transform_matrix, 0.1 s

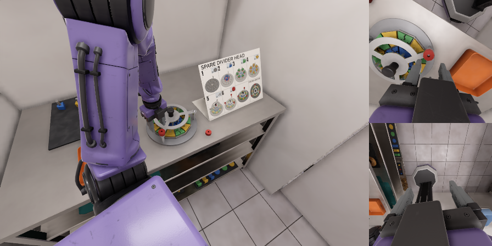R 388 -171 384, 0 0 -100, 0 -100 0, 94. L 274 478 130, 0 1 -100, -100 -9 0, 47. Base. Head 52 48. Camera 99 61 629, 41 53 -74, 79 -62 0
right matrix: 1.000 0.001 0.000 0.388 0.001 -1.000 0.001 -0.171 0.000 -0.001 -1.000 0.384; gripper: 0.094
left matrix: 0.087 -0.996 0.000 0.274 -0.996 -0.087 0.010 0.478 -0.010 -0.001 -1.000 0.130; gripper: 0.047
base: 0.000 0.000 0.000
head: 0.906 0.838

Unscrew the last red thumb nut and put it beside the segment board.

right matrix: 1.000 0.001 0.000 0.388 0.001 -1.000 0.002 -0.170 0.000 -0.002 -1.000 0.385
left matrix: -0.026 -1.000 0.000 0.283 -1.000 0.026 0.000 0.463 0.000 0.000 -1.000 0.134
